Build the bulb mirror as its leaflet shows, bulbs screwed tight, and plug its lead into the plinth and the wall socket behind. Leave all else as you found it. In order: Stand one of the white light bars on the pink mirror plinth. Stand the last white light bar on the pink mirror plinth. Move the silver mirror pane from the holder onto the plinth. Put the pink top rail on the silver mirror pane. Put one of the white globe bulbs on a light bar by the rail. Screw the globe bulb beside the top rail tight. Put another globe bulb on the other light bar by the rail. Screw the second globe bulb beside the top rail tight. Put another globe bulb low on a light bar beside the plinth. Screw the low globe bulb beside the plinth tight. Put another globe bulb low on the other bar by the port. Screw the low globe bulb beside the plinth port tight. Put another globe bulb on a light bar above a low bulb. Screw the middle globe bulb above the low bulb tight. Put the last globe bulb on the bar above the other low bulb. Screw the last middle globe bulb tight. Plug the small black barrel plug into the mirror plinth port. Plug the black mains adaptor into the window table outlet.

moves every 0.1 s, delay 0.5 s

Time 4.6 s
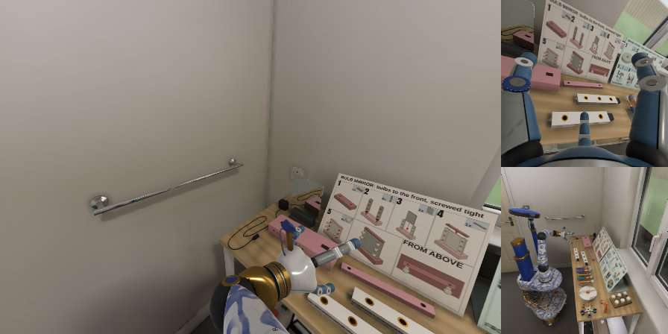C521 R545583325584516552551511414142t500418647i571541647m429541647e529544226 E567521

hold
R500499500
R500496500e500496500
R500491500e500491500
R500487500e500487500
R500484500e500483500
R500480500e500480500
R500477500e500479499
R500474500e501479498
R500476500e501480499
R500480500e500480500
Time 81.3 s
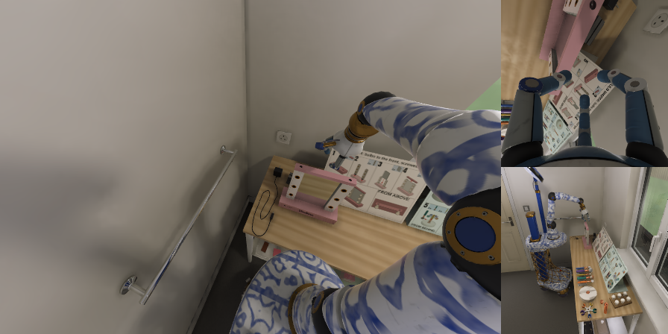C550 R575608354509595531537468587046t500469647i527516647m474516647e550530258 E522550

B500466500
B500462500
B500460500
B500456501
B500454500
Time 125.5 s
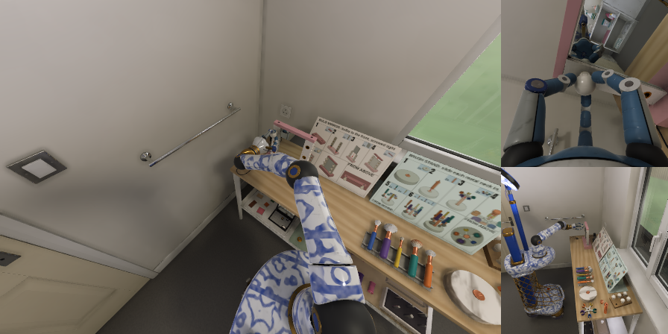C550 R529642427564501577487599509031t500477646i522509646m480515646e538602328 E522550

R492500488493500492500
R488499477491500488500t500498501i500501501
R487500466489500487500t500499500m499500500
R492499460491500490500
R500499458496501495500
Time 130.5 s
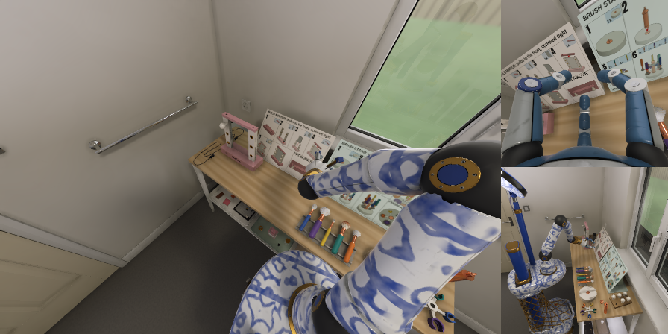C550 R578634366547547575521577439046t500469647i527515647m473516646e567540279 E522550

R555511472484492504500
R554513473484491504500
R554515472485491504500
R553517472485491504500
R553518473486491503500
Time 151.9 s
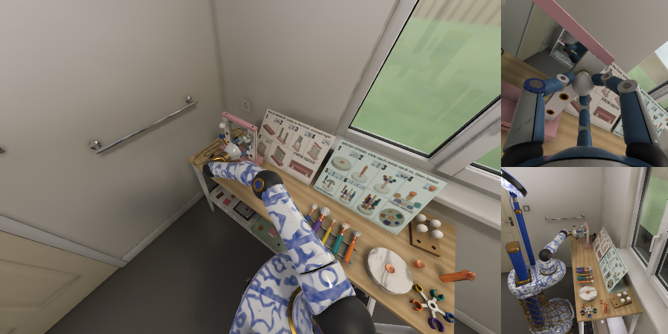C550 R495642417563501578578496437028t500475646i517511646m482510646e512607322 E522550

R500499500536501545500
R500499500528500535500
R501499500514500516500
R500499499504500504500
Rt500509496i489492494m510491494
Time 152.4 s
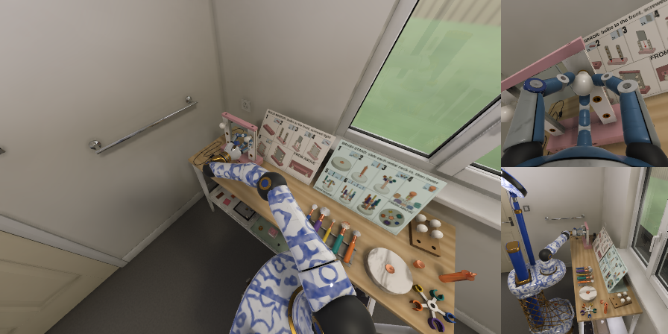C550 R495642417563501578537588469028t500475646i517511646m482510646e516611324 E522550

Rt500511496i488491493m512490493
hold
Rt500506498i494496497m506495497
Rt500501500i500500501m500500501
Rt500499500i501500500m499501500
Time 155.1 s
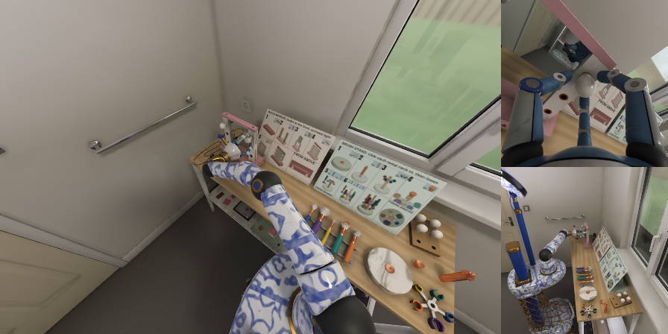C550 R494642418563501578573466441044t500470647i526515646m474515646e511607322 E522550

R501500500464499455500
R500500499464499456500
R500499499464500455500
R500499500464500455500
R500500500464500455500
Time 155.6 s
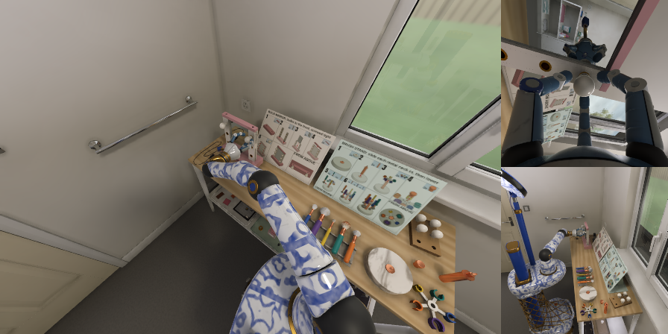C550 R494642417563501578510401494044t500470647i526515646m474515646e508604320 E522550

R501500499464500455500
R500500499463500454500
R500500500471500465500
R500500500486500484500
R500499500
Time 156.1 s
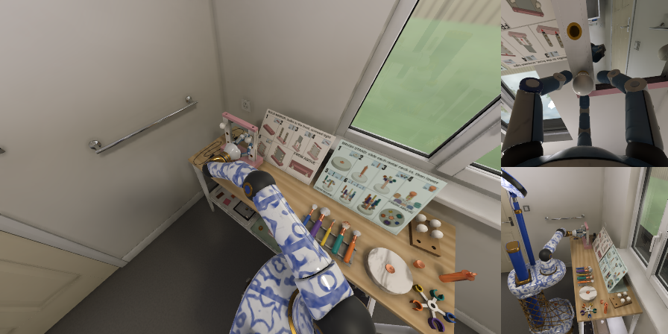C550 R495642417563501578435445553044t500470647i526515646m474515646e505602318 E522550

hold
hold
Rt500505500i497498500m504498500
hold
Rt500505500i497498500m504498500
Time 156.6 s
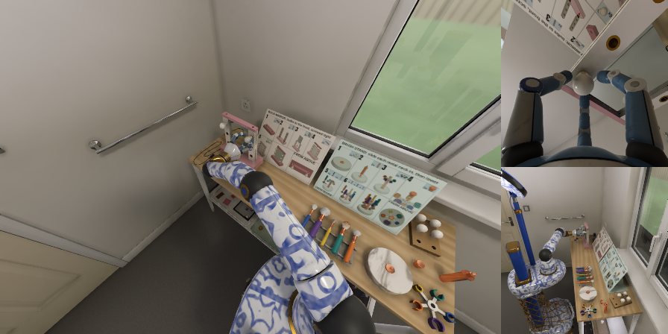C550 R495643417563502578423517562044t500470647i526515646m474515646e503601317 E522550

Rt500505500i496498500m504498500
Rt500500499i497498500m504498500
Ri496498500m504498500
Rt500499500i496498500m499500500
Ri501500500m500499500
Rt500505499i496497498m506497498
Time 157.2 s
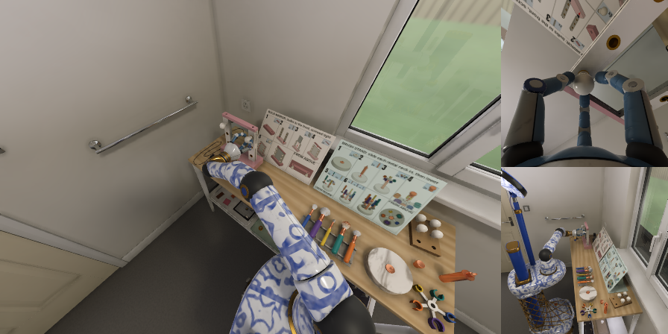C550 R495642417563502578423517562036t500475647i523514646m478513646e503601317 E522550

Rt500508497i491495496m511494496
R501499500509500510500t500507497i492496496m509495496
R501499500524500528500t500507497i491495496m509495496
R501499500533500541500m508494496
R501499500536500545500t500508497i489495495m509493495e508502505
R501499500536501546500t500509497i488494495m511492495
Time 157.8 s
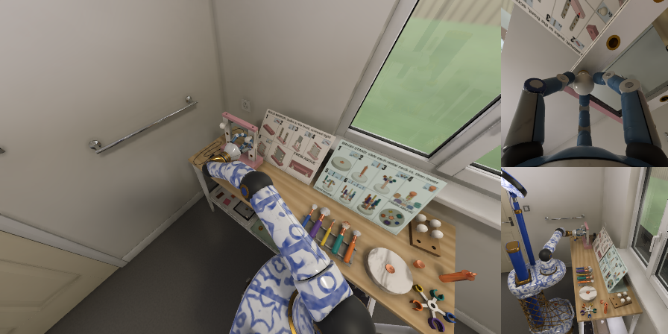C550 R495643417563502578423517562032t500474647i520512647m480512647e503601317 E522550

R501500500537501546500t500510496i487494494m512492494
R500500500536500544500
R500500500537500545500
R500500500536500545500
R500500501537500546500
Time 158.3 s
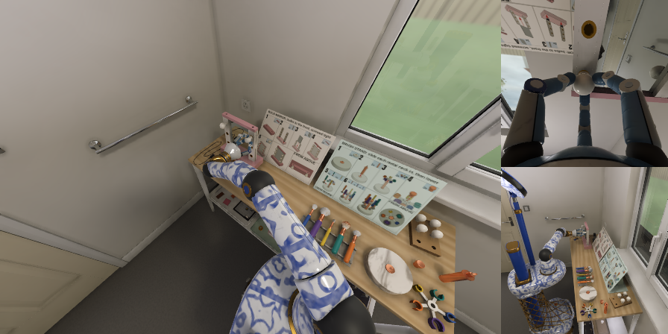C550 R495642417563501578433449554029t500476646i519511646m482511646e505602318 E522550

R500500500536500545500
R500500500536500545500
R500500501537500546500e508508505
R500500501536500545500
R501499500536501544500
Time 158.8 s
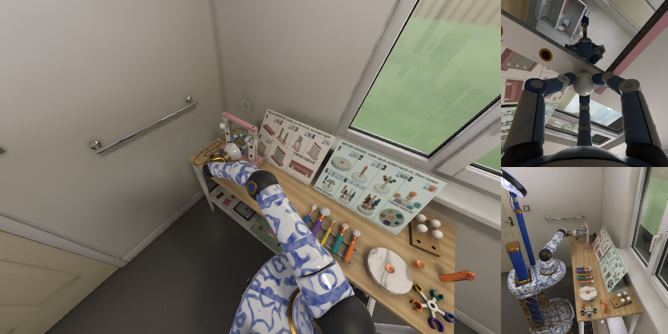C550 R495642417563501578507400495028t500476646i519511646m482511646e508604320 E522550

R500499500536501545500
R500499500536500545500i489493495
R500499500537500545500
R499499500537501545500
R500499500536501545500
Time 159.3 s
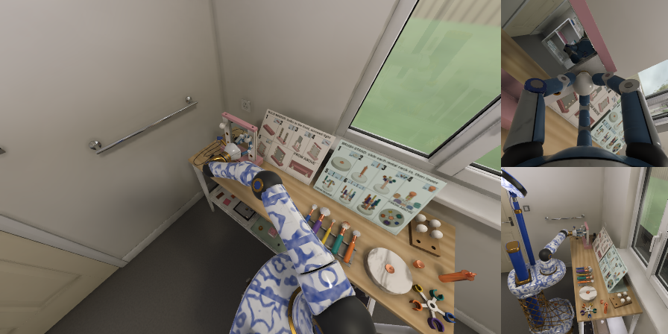C550 R495642418563501578573464442028t500476646i518511645m482510646e512607322 E522550

R500499500536500545500
R500499500537500545500
R500500500529501535500
R500500500514500516500
R500499500503500504500
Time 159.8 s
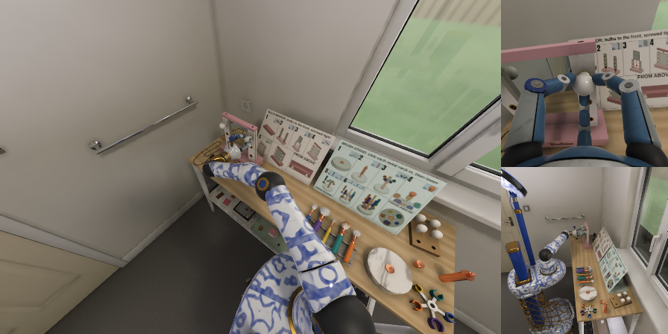C550 R495642418563501578557568453028t500477646i518511645m481511646e514610323 E522550

R500499500500500500500t500508497i491494496m511493495
Rt500509496i489493495m512492494
R500499499
Rt500505498i494496498m507496497
Rt500499500i500499500m501500500
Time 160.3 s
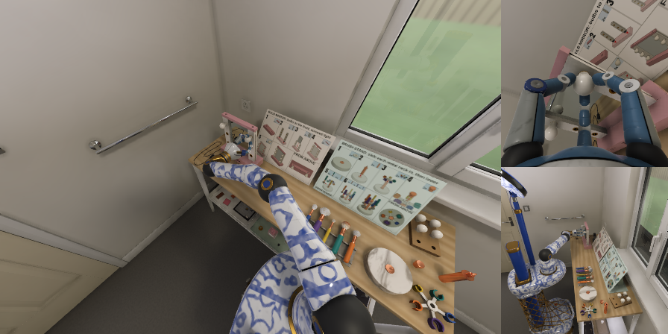C550 R495642418563501578498600501028t500477646i519511646m482511646e517614324 E522550

Ri501500500m499500500
Rt500498500i501501500m499500500
Rt500498500i501501499m498500499
Rt500497500i502501499m498501499
Ri503501499m497501499
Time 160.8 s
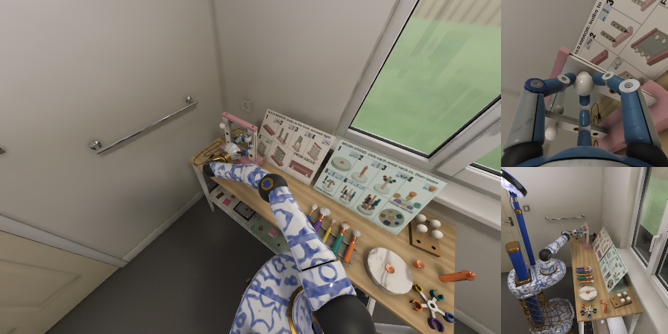C550 R495642418563501578498600501028t500477646i519511646m481511646e517614324 E522550

hold
Ri501500500m499501500
Rt500499500m498501500
R500500500492500490500i501500501m498501501
R500500500477500471500t500499501
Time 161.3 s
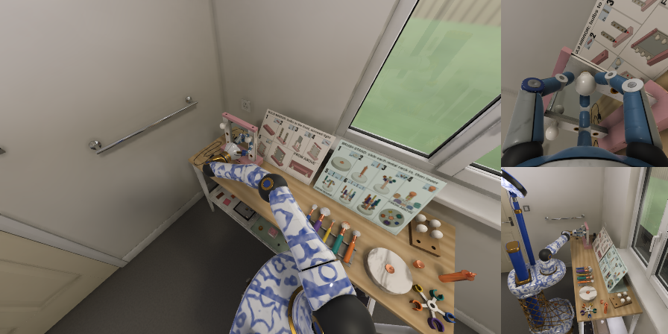C550 R495642418563501578498600501036t500473646i522514646m479513646e517614324 E522550

R500499500467500459500t500499501
R499499500464500456500i501500500
R499500499463499455500
R500500499463499455500
R500500500464500455500
R499500500464500455500
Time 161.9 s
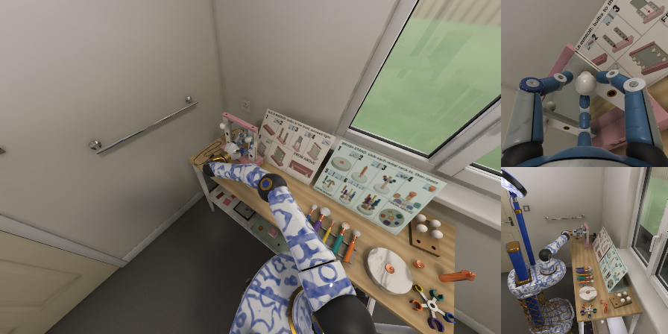C550 R495642418563501578519597484041t500472646i525514646m475515646e516613324 E522550

R500500499464500455500
R500500499463499455500e498495499
R500500500464499456500
R501500500464500455500
R500500499464500455500
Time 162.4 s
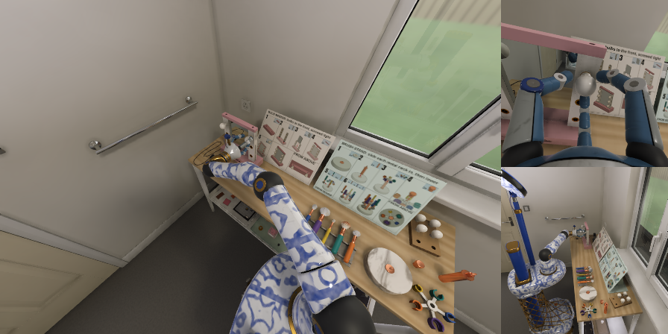C550 R494642418563500578576522439042t500471647i525514646m475515647e512609322 E522550

R499500499464500455500
R501500499463500454500
R501499499463500455500
R500499499464500456500
R500500499464500455500
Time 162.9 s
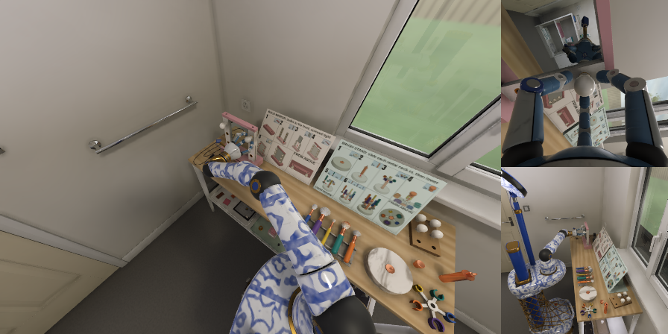C550 R495642418563500578549422461042t500471647i526514646m475515647e510606321 E522550

R500500500463500454500
R500500500463500455500
R500500499464500455500
R500499499464500454500
R500499500472500465500
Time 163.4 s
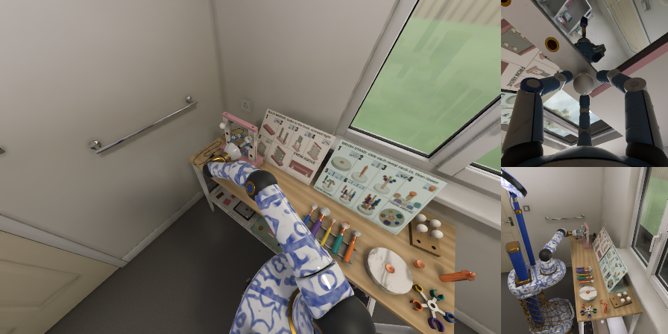C550 R495642417563501578468409527042t500471647i526514646m475515647e506603319 E522550

R501500500486500483500
hold
hold
hold
Rt500506500i496498500m504497500
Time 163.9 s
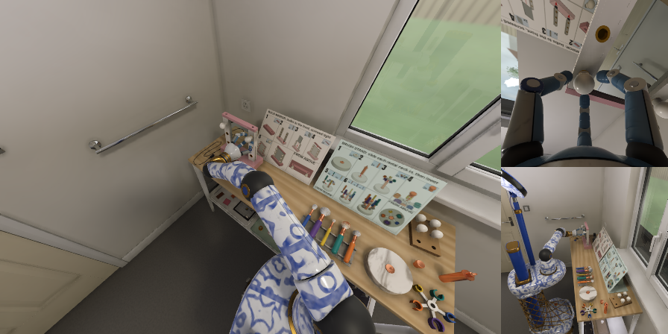C550 R495642417562500578422498562042t500471647i526514646m475515647e504601317 E522550

hold
Rt500506500m505497500
Rt500506500i496498501m505497500
Rt500501500m505497500
Ri496498500m501500499
Rt500505498i496498498m505497498
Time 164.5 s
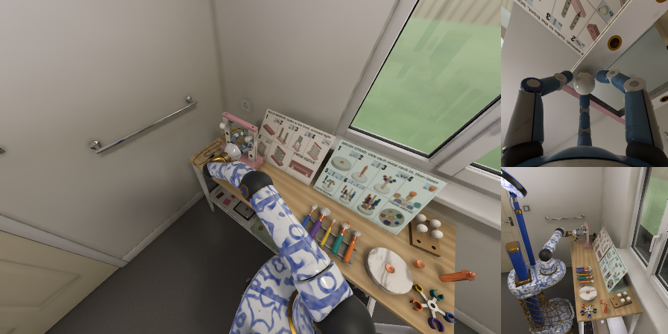C550 R495642417562501578423517561040t500472647i525514646m476514647e503601317 E522550

Rt500511496i491495495m511494495
Rt500515494i486492493m516491492
Rt500512496i489493495m513492494
R500499500508501510500t500511496
R500499501522501528500i489493495
R501499501532501541500e506504505
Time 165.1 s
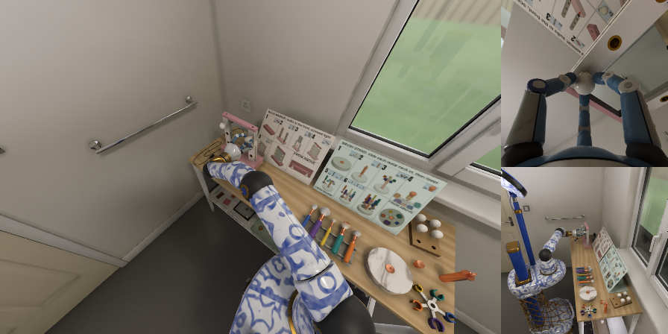C550 R495643417562501578423517561030t500477647i520511647m480511647e503601317 E522550

R501499501535501544500t500512495i486493494m513490494
R501500501536500544500t500513494i484492492m514489492
R500500500535500543500t500515493i483491491m516488491
R500499500535500543500
R500499500536501543500
R500499500536501544500i483492492
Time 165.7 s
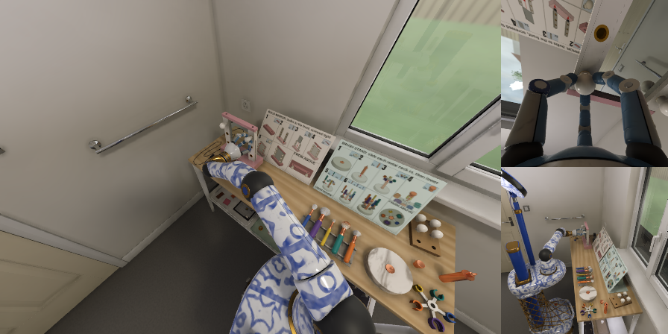C550 R495642417563501577426471561028t500479647i520511647m482512647e504602318 E522550

R500499500535500544500
R500499500535500543500
R500499500536500544500
R500499500536501544500e506506504
R500499500536501544500
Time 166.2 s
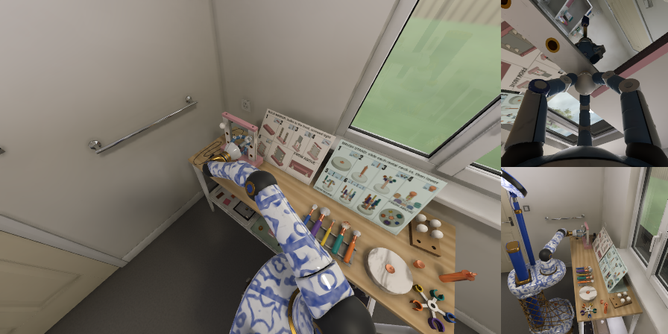C550 R495642418564501577486402513027t500479647i520510646m482511646e507604319 E522550

R500500500536501543500
R500500500536501543500
R500499501536500543500
R500499500535500543500
R500499500531501538500
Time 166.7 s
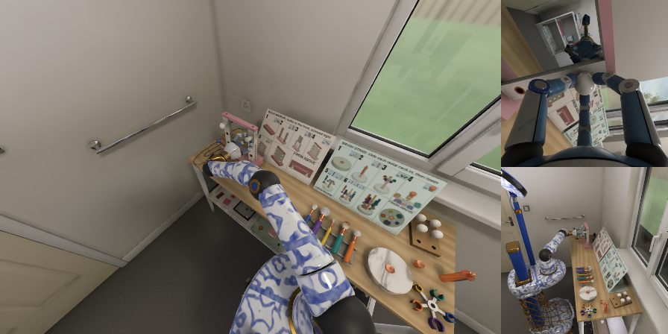C550 R495642418563502578555429457027t500479647i519511646m481511647e510606321 E522550

R500499500524501529500
R500499500519500523500t500512495i486493494m513488493
R500499500517500521500t500511496i487494495m510488494
R500499500517500520500t500512495i484494493m511486493
R500500500517500520500t500513494i481494492m512484492e504506502
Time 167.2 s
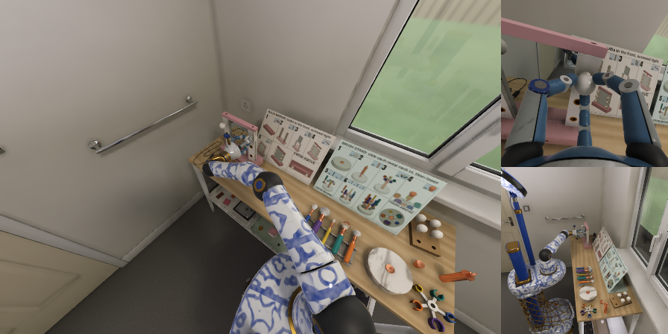C550 R495642418563502578571538441027t500480647i519511646m481511647e513609322 E522550

R500500500514500518500t500514493i480494491m513484491
R500500500500500500500i479496491m511483491
Rt500514494i477499491m509481492
hold
hold
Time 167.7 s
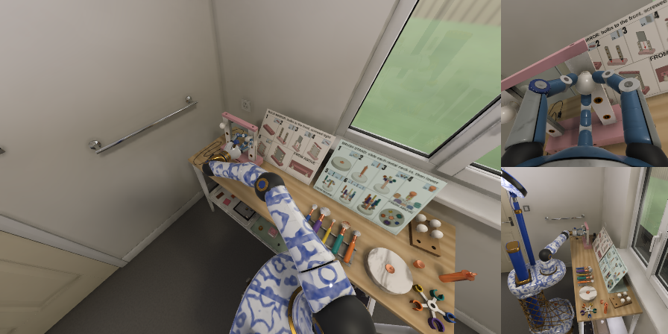C550 R495642418563501577541584465028t500480647i521510647m483513646e514611323 E522550

hold
Rt500513494i479497491m511483492
Rt500506498i490498497m506493497
R499499499t500499500i500500501m500500501
Ri501501500m499500500
Rt500498500m498500500
